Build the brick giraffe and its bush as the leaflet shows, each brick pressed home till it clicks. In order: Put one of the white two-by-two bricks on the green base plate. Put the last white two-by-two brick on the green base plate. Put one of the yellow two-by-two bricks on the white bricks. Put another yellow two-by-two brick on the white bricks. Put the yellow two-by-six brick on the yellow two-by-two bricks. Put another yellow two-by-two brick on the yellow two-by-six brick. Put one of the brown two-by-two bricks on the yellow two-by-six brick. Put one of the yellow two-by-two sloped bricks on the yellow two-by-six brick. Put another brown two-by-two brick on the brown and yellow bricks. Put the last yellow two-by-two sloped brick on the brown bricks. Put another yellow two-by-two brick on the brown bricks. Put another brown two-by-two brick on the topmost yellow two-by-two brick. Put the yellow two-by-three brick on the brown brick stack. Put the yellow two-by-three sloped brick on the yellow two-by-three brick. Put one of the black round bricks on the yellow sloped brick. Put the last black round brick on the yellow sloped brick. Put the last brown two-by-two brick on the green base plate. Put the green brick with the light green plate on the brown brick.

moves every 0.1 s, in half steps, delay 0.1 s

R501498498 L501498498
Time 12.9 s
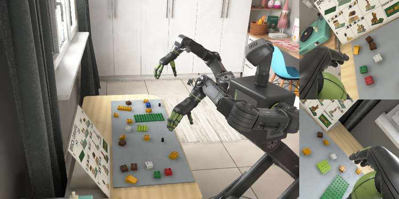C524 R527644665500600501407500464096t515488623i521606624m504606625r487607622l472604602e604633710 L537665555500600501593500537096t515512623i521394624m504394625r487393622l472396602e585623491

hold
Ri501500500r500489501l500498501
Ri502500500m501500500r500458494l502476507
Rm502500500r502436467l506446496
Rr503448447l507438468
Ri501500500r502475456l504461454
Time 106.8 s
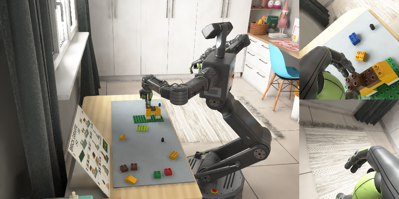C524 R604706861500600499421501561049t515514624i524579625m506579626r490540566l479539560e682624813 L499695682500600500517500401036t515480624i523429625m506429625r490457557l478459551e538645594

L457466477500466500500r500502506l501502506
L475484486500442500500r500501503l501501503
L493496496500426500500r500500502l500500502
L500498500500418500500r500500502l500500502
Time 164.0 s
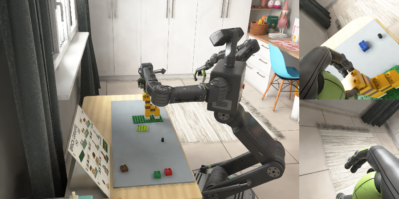C524 R606706816500600499420501560049t515514624i524579625m506579626r490540566l479539560e685624768 L498678683501600500514500401026t515474624i524434625m506433625r490457556l478458551e515643586

hold
L501498496
L500498494i498514496
L499498496
hold
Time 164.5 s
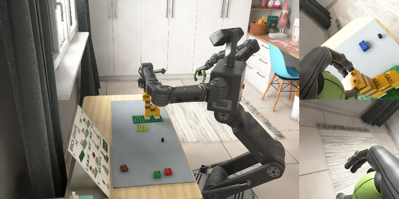C524 R606706816500600499420501560049t515514624i524579625m506579626r490540566l479539560e685624768 L498678682501600500514500401026t515474624i524434625m506433625r490457556l478458551e515643585

hold
L501504498502498501500
L501508498
L501508496502498501500
L499506496
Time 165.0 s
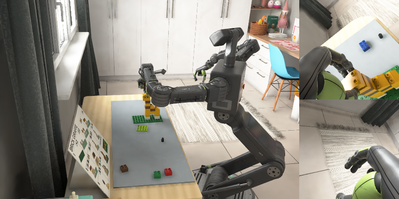C524 R606706816500600499420501560049t515514624i524579625m506579626r490540566l479539560e685624768 L498680682500600501515501401026t515474624i524434625m506433625r490457556l478458551e515644585

L499504496
hold
L501502498
L504502499
L501502502
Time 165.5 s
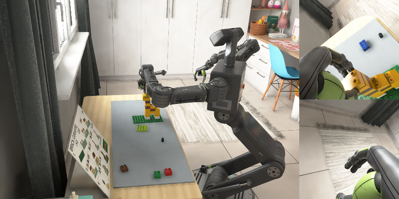C524 R606706816500600499420501560049t515514624i524579625m506579626r490540566l479539560e685624768 L498680682500600502516502401026t515474624i524434625m506433625r490457556l478458551e515644584

L497502503
L494502498
L495502494
L498502493
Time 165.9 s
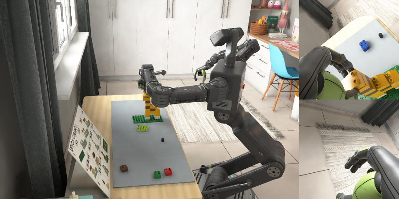C524 R607706816500600499420501560049t515514624i524579625m506579626r490540566l479539560e685624768 L498680682500600502515502401026t515474624i524434625m506433625r490457556l478458551e515644585

L501506496
L502514499
L501522498
L501524498
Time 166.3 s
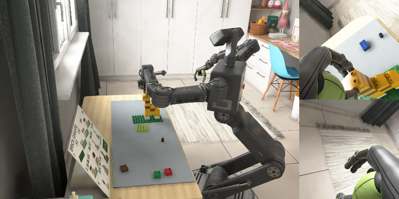C524 R607706816500600499420501560049t515514624i524579625m506579626r490540566l479539560e685624768 L498681682500600502516502401026t514475624i524434625m506434625r490457556l478458551e515645584

Lt503473491i498515495m501512496
Lt503471490
Lt503470489i498516494m500513495
hold
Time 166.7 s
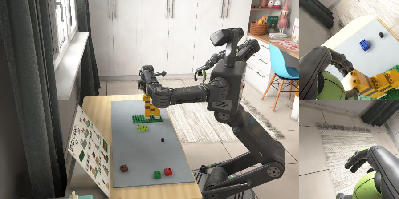C524 R607706816500600499420501560049t515514624i524579625m506579626r490540566l479539560e685624768 L498681682499600502516503401026t515475624i524434625m507434625r490457556l478458551e515645584

L501520498
L501522498t504468488m499514495
L501522498t504466487i497517494
Lt504465486i498517494m499516493
Li498518494
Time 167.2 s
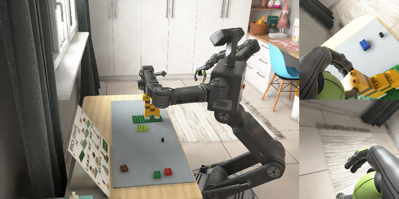C524 R607706816500600499420501560049t515514624i524579625m506579626r490540566l479539560e685624768 L498682682499600503516503401025t514475624i524435625m506434624r490457556l478458551e515645584

hold
Lt503473491i498513496m499512495
L501512498t501491498i499504499m500504499
L500502500t500501500i500499500m500499500
L500498500t500503500i500497500m500497500
L501494498t500500499i500499500m500499500
L501480498t500501500i500498500m500498500
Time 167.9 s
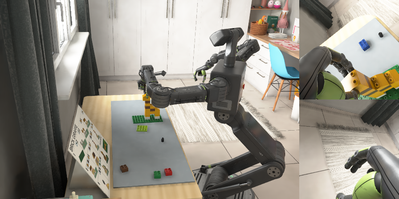C524 R606706816500600499420501560049t515514624i524579625m506579626r490540566l479539560e685624768 L498681682500600501516501401031t514478624i523432625m506432624r490457556l478458551e515645585

L501466498t500508500i500491500m500491500r500501502l500501501
L500450500t501510501i500490501m500490501r500502504l501503503
L498446499t501507501r500501503l500502505e500468508
L499462498r500501506e501476504
